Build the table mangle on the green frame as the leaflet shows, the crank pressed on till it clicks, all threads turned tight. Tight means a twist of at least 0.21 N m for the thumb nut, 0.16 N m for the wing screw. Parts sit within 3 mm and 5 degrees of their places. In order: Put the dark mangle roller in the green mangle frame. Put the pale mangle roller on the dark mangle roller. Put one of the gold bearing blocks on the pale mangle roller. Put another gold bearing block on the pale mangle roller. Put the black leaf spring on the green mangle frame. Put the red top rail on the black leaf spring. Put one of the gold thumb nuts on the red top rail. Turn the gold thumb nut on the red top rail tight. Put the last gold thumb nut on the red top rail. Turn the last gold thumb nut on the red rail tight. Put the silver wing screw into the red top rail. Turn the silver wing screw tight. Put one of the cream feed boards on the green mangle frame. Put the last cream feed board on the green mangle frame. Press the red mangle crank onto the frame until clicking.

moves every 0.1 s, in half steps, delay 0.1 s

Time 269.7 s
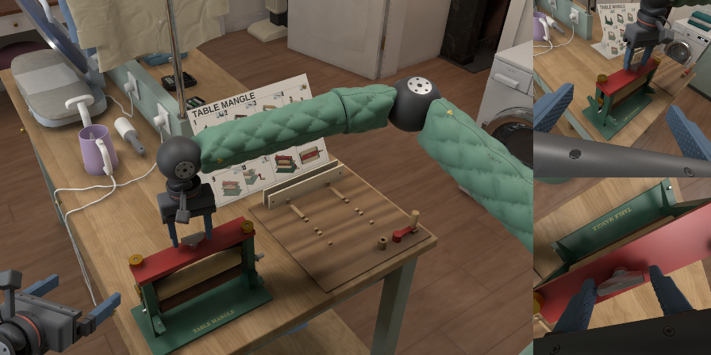C538 R453703449501600499410501457062e574641488 L420670389530537588595500468110e440685225

R502496498498386502500
R502498500500384502500e484532498
R502498498500386502500
R504498498500408500500
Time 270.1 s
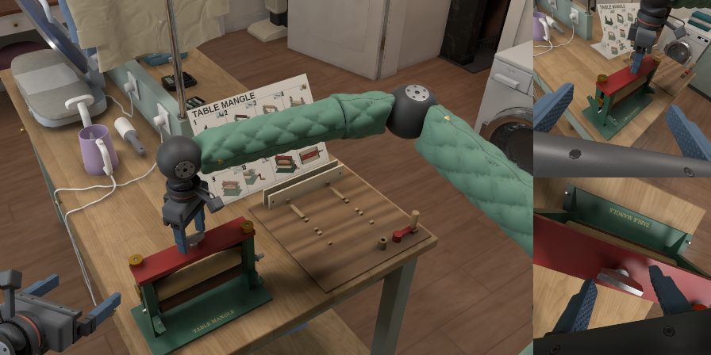C538 R453703449501600499472499404062e574647490 L420670389530537588595500468110e440685225

R504498498500456500500
R504494498500486500500
hold
R504496500500500500460
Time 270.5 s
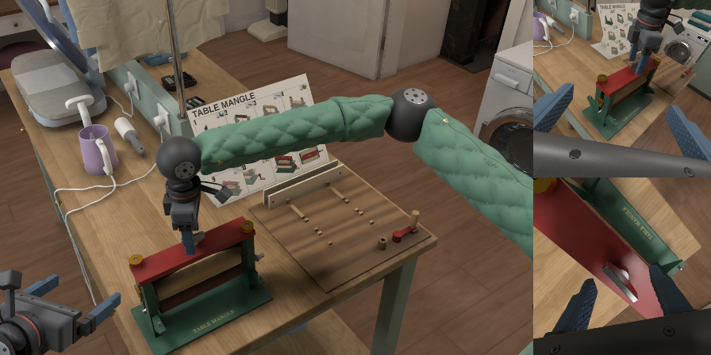C538 R453703449502600499502499400062e574649490 L420670389530537588595500468110e440685225

R502498500500502500460
R502498500500502500460
R504498498500500500460
R504496498500500500470
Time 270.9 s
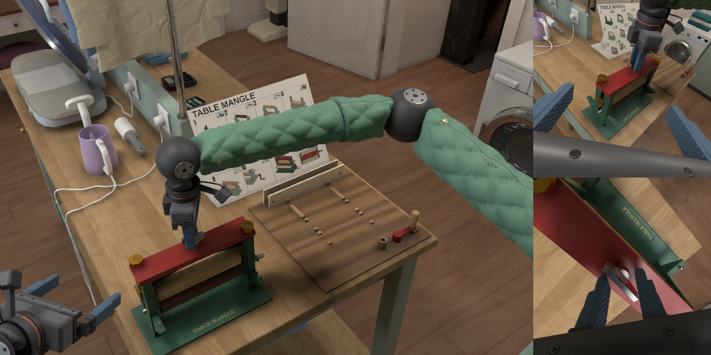C538 R453703449502600499501499400022e573649490 L420670389530537588595500468110e440685225

hold
hold
hold
R502496498500524502500
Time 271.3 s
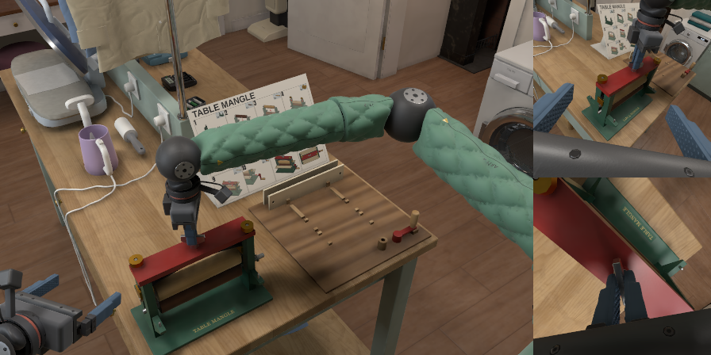C538 R453703449502600499501499400007e573649490 L420670389530537588595500468110e440685225

R502496498500568500500e491492491
R502496498500602500500
R502496498500614500500
R502496496500616498500
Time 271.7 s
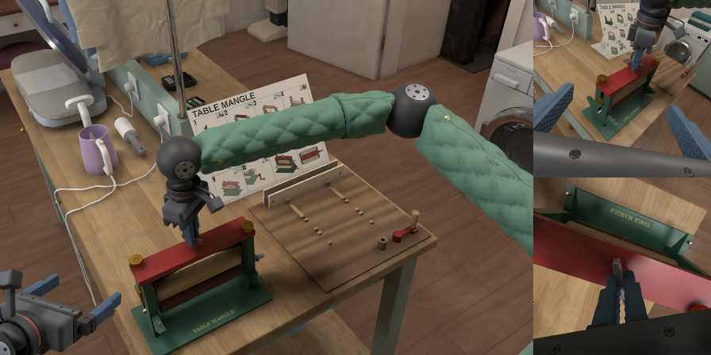C538 R453703450501600499451500413007e574646489 L420670389530537588595500468110e440685225

R502496496502614498500e485480485
R502496496502616498500
R502496496502614498500
R502496496502614498500e484478482
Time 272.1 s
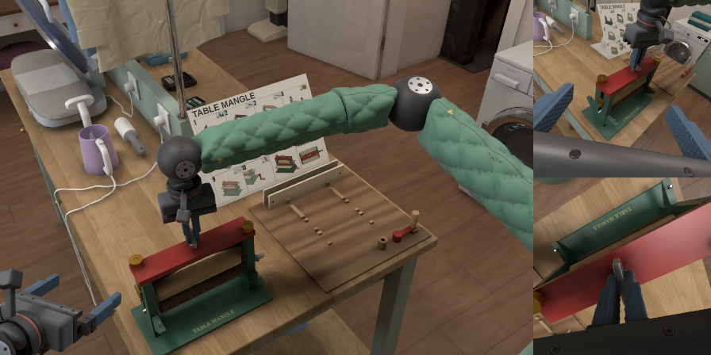C538 R453703450501600499403501477007e574641488 L420670390530537588595500468110e440685225

R500496496502616498500
R500496496502618498500
R500496496502616498500e482472478
R498496496502616496500
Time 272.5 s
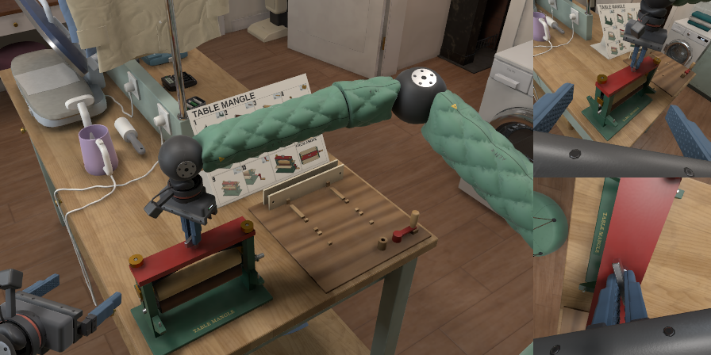C538 R454703450500600498417502556007e575635487 L420670389530537588595500468110e440685225

R498496496502616496500
R498496496502616496500e478474474
R498496498500614498500
R498496498500616498500e479468470
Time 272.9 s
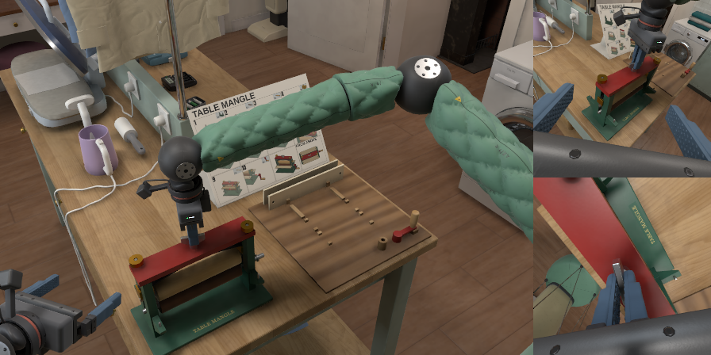C538 R454703449501600499486501599007e575627483 L420670389530537588595500468110e440685225

R498496498500616498500
R498496498500616498500
R498496498500614498500
R498496500500618498500e476466461
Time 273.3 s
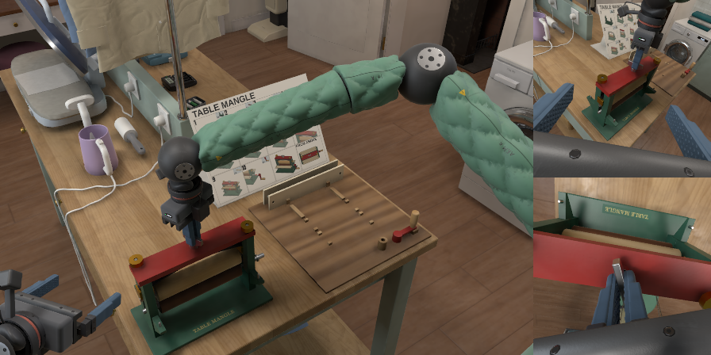C538 R454704449501600499564500576007e574619478 L420670389530537588595500468110e440685225

R498496500502614498500
R498496500502616498500
R498496500502616498500
R500496500502618498500
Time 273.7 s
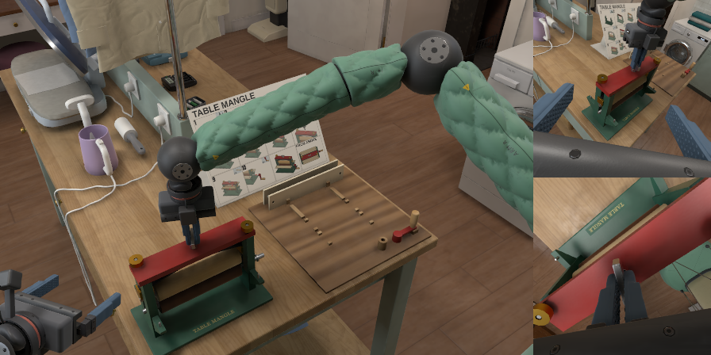C538 R454704449501600498600499505007e573609471 L420670389530537588595500468110e440685225

R500496500502616498500e469462445
R500496500502616496500
R502496500502616496500
R502496500502592496500
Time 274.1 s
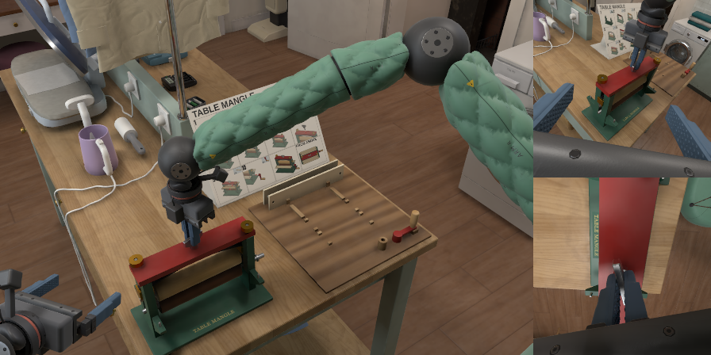C538 R453704449500600498571498429007e571599461 L420670389530537588595500468110e440685225

R502496500502548496500
hold
R502496500500502498500
hold
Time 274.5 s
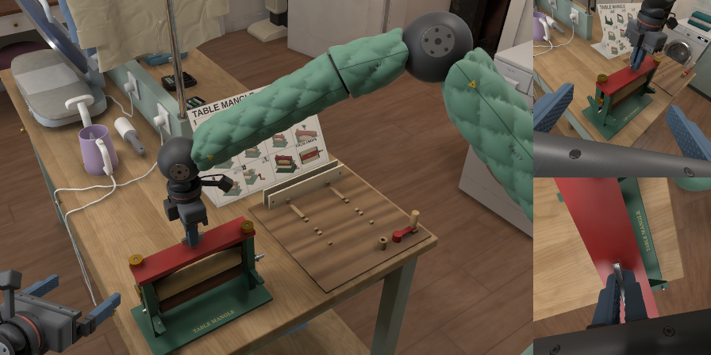C538 R453704449501600499545499411007e569594455 L420670389530537588595500468110e440685225

hold
R502496498500500498540
R502496498500500498540
R502496498500498498540
R504496498500498498540
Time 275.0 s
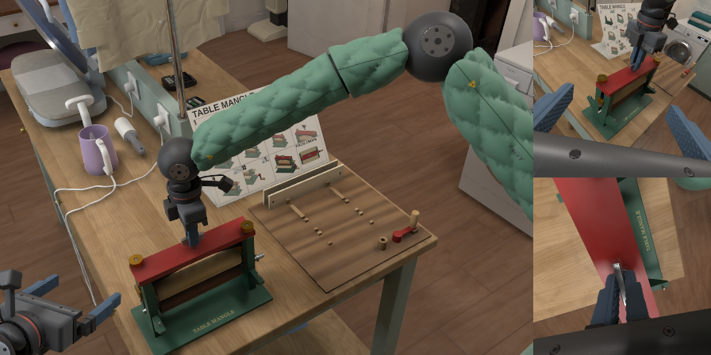C538 R453704449501600499545499410020e569594454 L420670389530537588595500468110e440685225

R504496500500500500521
hold
R506496501498474500500
R504498498498430500500
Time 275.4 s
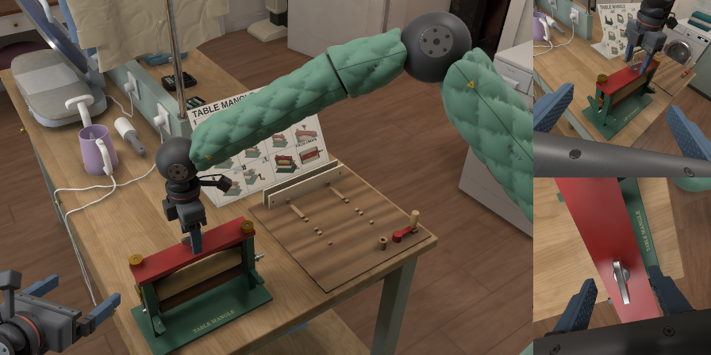C538 R453704449501600499545499411062e569594454 L420670389530537588595500468110e440685225

R504500500498398502500
R502498500498386502500
R504496500500386502500
R504498498500386502500
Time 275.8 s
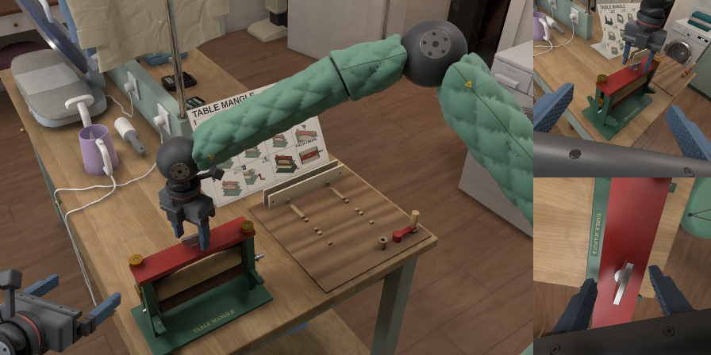C538 R453704449502600498589498455062e571602464 L420670390530537588595500468110e440685226

R504496498498384502500e492560539
R504496498498384502500
R504496500498384502500
R504500498498384502500
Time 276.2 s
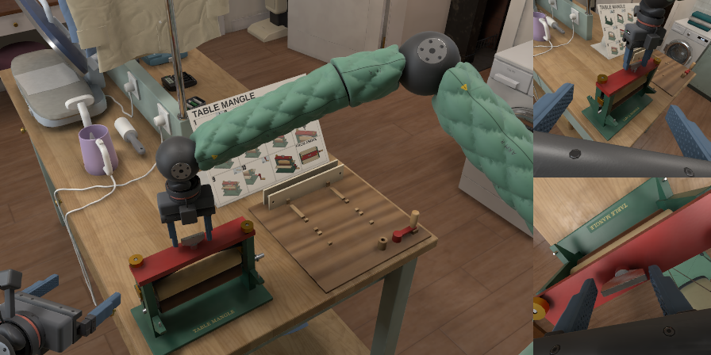C538 R453703449502600499594499535062e573611473 L420670389530537588595500468110e440685225

R502498500498386502500e488556523
R502498500498388502500
R504498498500384502500
R504498498498386504500e488550517
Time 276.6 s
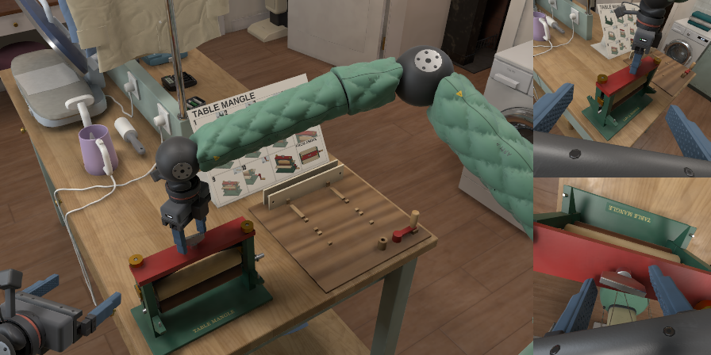C538 R453704449502600499536501593062e574621479 L420670390530537588595500468110e440685225

R504496498498386502500
R504496498498386502500
R502498498498384502500
R502498500498384502500e483546508
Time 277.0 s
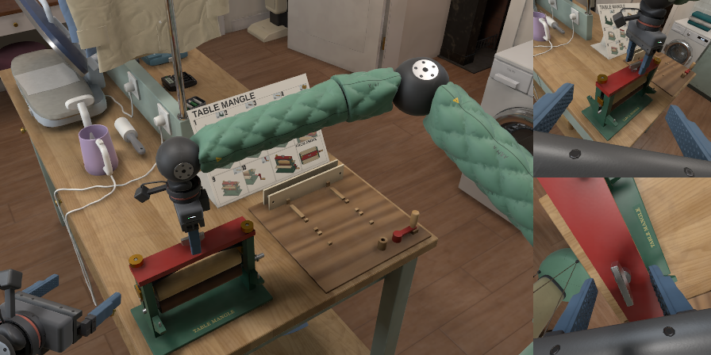C538 R453703449501600499457502590062e574629484 L420670389530537588595500468110e440685225

R502496500500384502500
R504496498500384502500
R504498498498384502500
R504498500498386502500e484540502
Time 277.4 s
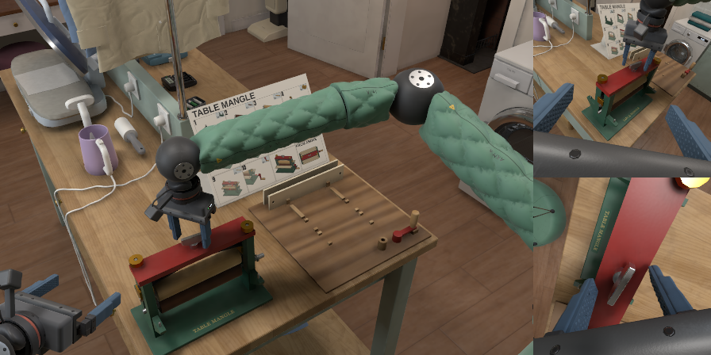C538 R453704449501600499404502528062e574637487 L420670389530537588595500468110e440685225

R504498500498386502500
R504496498500386502500
R504496498500386502500e480532498
R502498498498382502500
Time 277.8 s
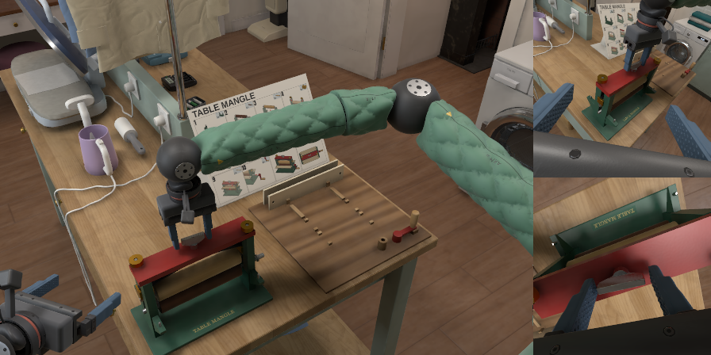C538 R453704449501600499414500449062e574643489 L420670389530537588595500468110e440685225

R504498498498386500500
R504496500498384502500
R502496500500408502500e482520494
R502496498500454502500
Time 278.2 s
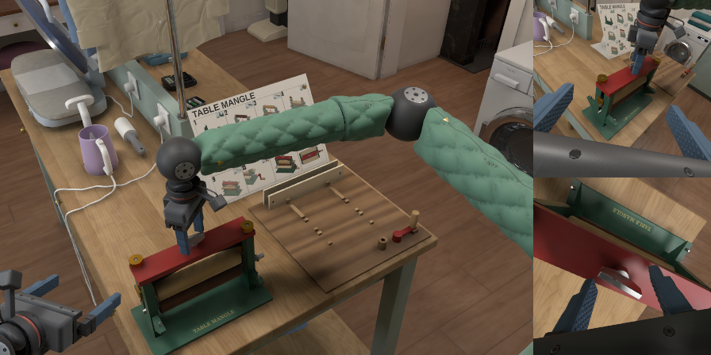C538 R453704449501600498481499402062e574649490 L420670389530537588595500468110e440685225

hold
R504498498500500500500
R504498500500500500460
R504498500500500500460
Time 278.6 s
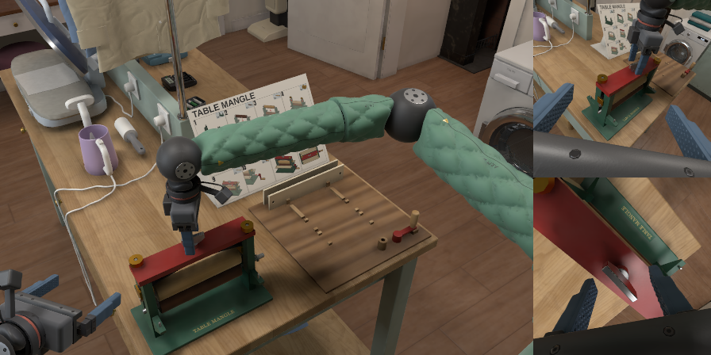C538 R453704449501600499502499400062e574649490 L420670389530537588595500468110e440685225

R504496500500500500460
R504496500500500500460
R504496498500500500476
hold
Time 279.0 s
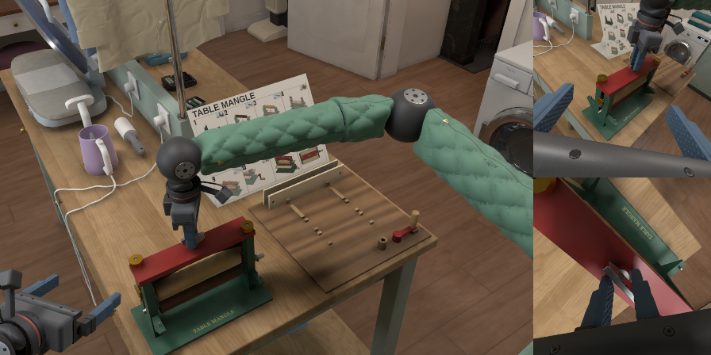C538 R453704449501600499502499400022e574649490 L420670389530537588595500468110e440685225

hold
hold
R502496498500526500500
R502496498500570500500
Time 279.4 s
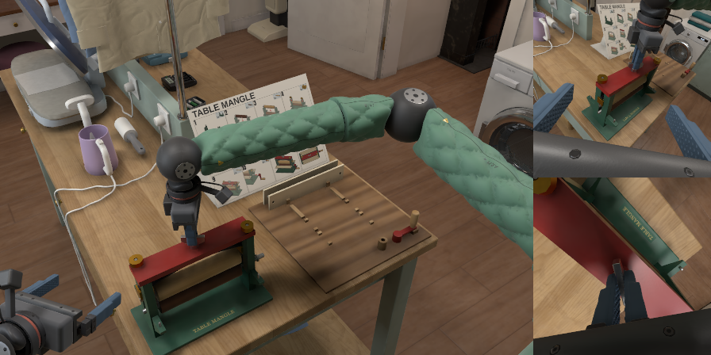C538 R453704449502600499502499400007e574649490 L420670389530537588595500468110e440685225

R502496498500602500500
R502496498500614498500e485484487
R502496498500614498500
R502496496502616498500
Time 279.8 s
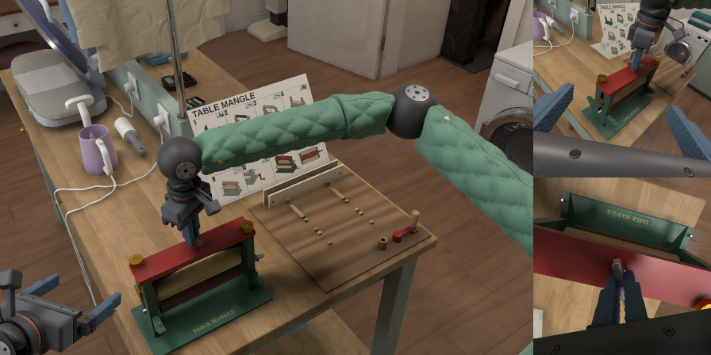C538 R453704450501600499443500418007e574646489 L420670390530537588595500468110e440685225

R502496496502614498500
R500496496500616498500e487480485
R500496496502616498500
R500496496502616498500
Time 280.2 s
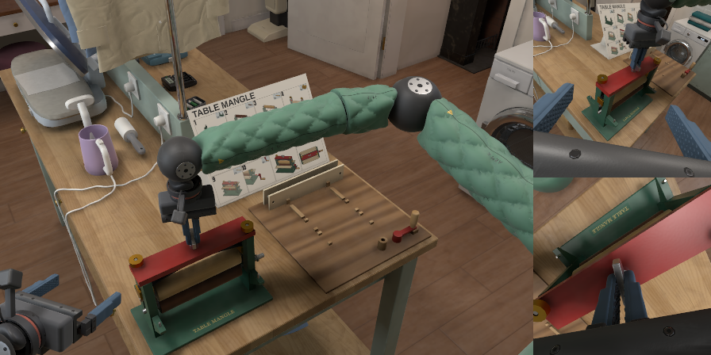C538 R454704450501600498401501488007e574640488 L420670390530537588595500468110e440685225

R500496496502618498500e484476480
R500496496502618498500
R500496496502614496500
R500496498502614496500e478472476
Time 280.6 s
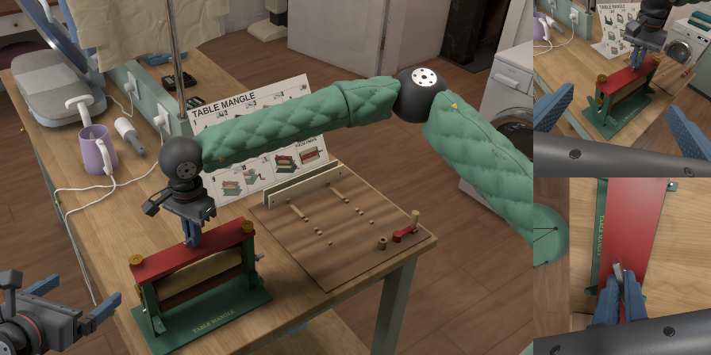C538 R454704450500600498425501566007e575634486 L420670389530537588595500468110e440686225

R498496498502616496500
R498496498500614498500
R498496498500616498500e481470472
R498498498500616498500
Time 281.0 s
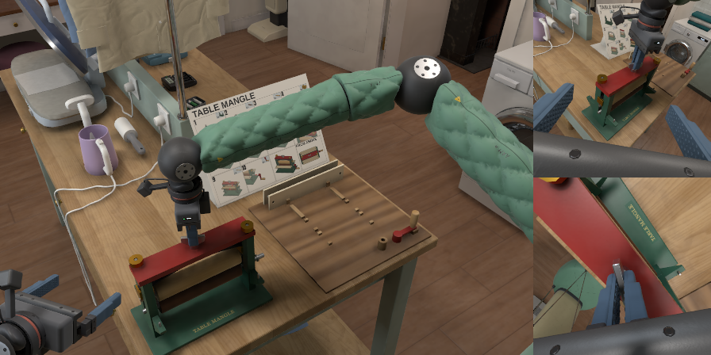C538 R454704449501600499497501600007e574626483 L420670389530537588595500468110e440685225

R498498498500616498500
R498496498500614498500
R498498498500618498500e477466464
R498498498500618498500
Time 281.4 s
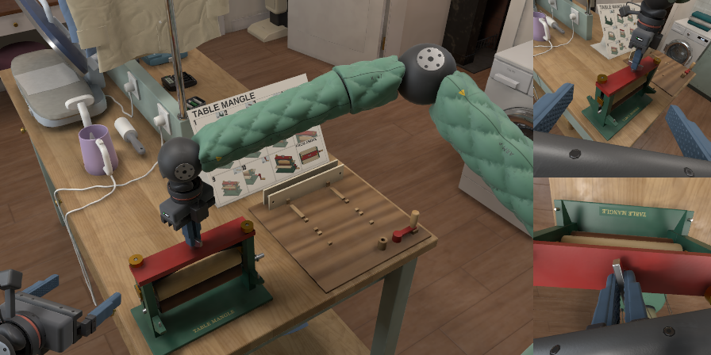C538 R454704449501600499571500570007e574618478 L420670389530537588595500468110e440685225

R500496498502614498500
R500496500502614498500
R500498500502618498500e473464451
R500496500502614498500
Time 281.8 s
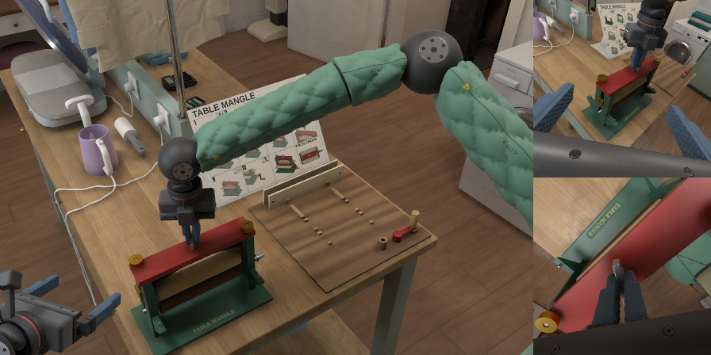C538 R454704449501600498600499493007e573608470 L420670389530537588595500468110e440685225

R500498500502616496500
R500498498502616496500
R500496498502590496500
R502496498502546496500
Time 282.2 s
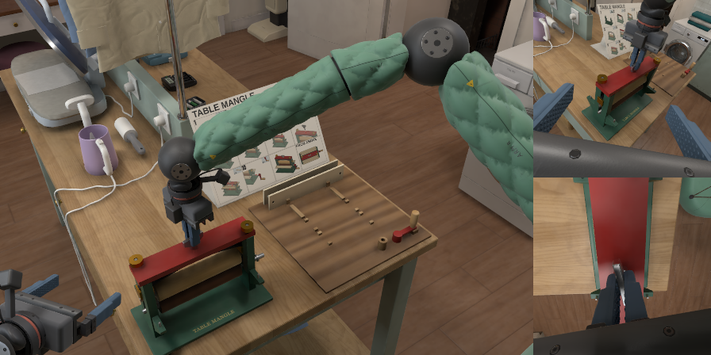C538 R453704449500600498562498422007e570598460 L420670389530537588595500468110e440685225

hold
R502496498500502498500
hold
hold
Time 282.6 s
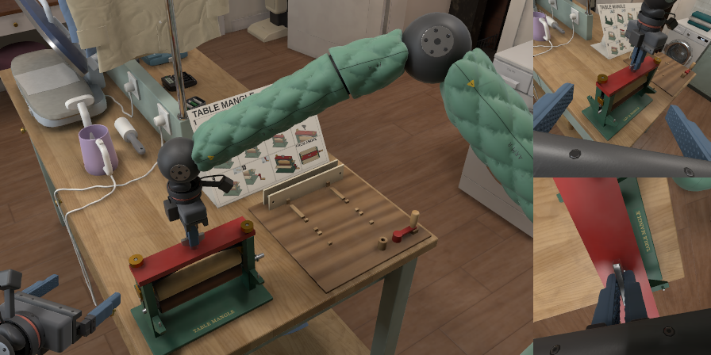C538 R453704449501600499545499411007e570596457 L420670389530537588595500468110e440685225

R502496498500500498540
R502496498500500498540
R502496498498498498540
R502496498498498498540
R504498500500500500532
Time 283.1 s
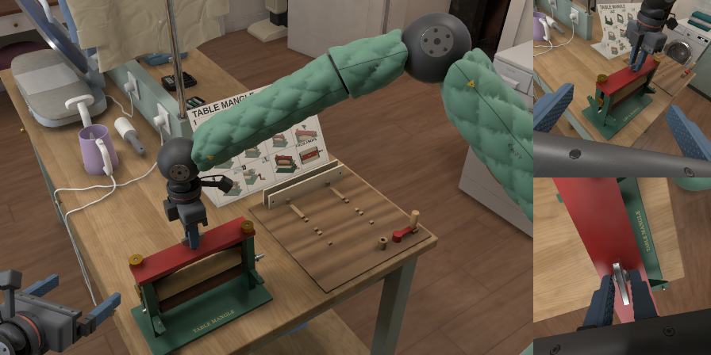C538 R453704449501600499545498411030e569596457 L420670389530537588595500468110e440685225

hold
hold
hold
R504496498500476500500
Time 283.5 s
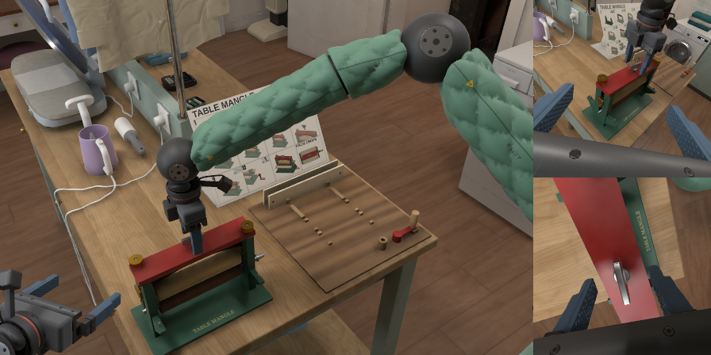C538 R453704449501600499545498411062e570596457 L420670389530537588595500468110e440685225

R502498498500436500500
R502498500498406502500
R504498502498394502500
R504496502498394502500e494556540
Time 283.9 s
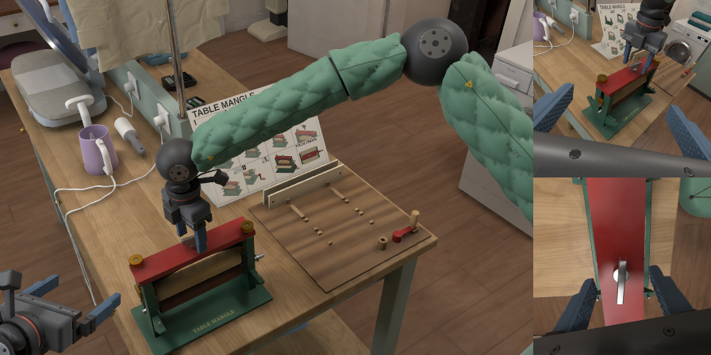C538 R453704449501600499575498434062e571600462 L420670389530537588595500468110e440685225

R504496498500396502500
R502498496500394502500
R504498498498392502500
R504498500498392502500
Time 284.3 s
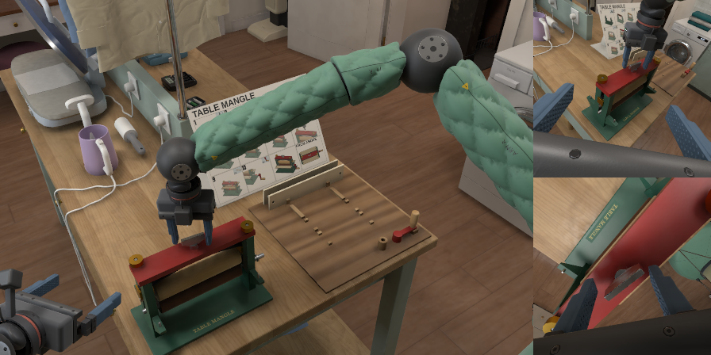C538 R453704449501600499600499505062e573609471 L420670389530537588595500468110e440685225

R504498500498394502500
R504498500500394502500e486550521
R504498498500396502500
R502496496498396502500
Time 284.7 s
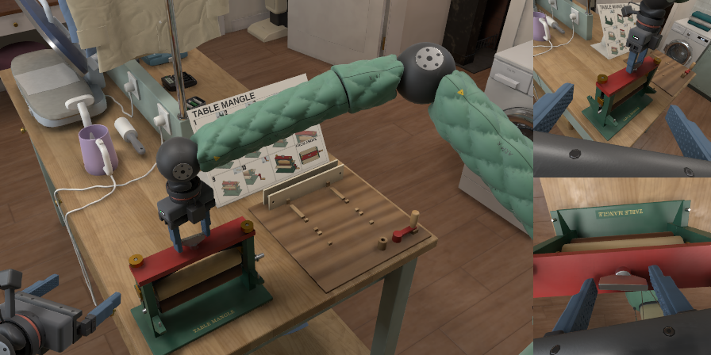C538 R453704450501600499568500574062e574619478 L420670390530537588595500468110e440685225

R504496498498392502500
R504498500500418502500e485538509
R504498500500456500500
hold
